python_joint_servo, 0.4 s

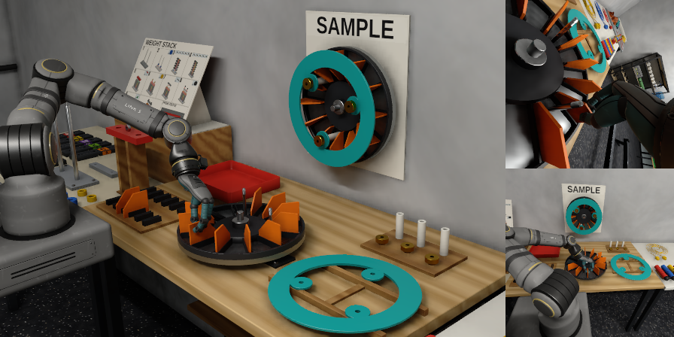R joints -59 67 -73 121 34 48 55, 362 -129 879, -25 0 -97, -1 -100 0, 0, tips 13 33 104, 18 46 105, 4 46 105. Torso joints 576. Base. Camera -351 -1185 1430, 61 73 -31, 76 -65 -4
arm.servo_j([-1.035, 1.175, -1.282, 2.119, 0.599, 0.835, 0.958])
arm.gripper.move(0.000)
arm.move_thumb(0.013, 0.033, 0.104)
arm.move_index(0.018, 0.046, 0.105)
arm.move_middle(0.004, 0.046, 0.105)
torso.move(0.576)
base.move(0.000, 0.000, 0.000)

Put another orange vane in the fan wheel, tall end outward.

arm.servo_j([-1.034, 1.176, -1.280, 2.119, 0.601, 0.834, 0.958])
arm.gripper.move(0.004)
arm.move_thumb(0.013, 0.030, 0.105)
arm.move_index(0.018, 0.048, 0.105)
arm.move_middle(0.004, 0.048, 0.105)
